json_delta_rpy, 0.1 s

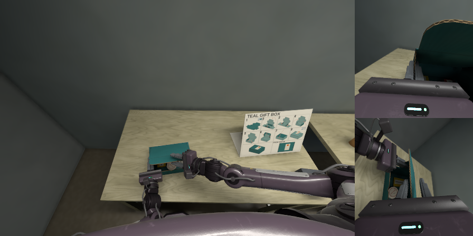R 403 -23 222, 51 73 -46, 66 1 75, 30. L 451 103 132, 100 5 -6, 5 -100 2, 2. Base. Camera 131 -10 861, 63 -7 -77, -11 -99 0

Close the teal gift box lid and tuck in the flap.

{"right": {"position": {"x": 0.2, "y": 0.2, "z": -0.4}, "rotation": {"roll": -0.2, "pitch": -0.2, "yaw": 0.1}, "grip": 0.00}, "left": {"grip": 0.00}}
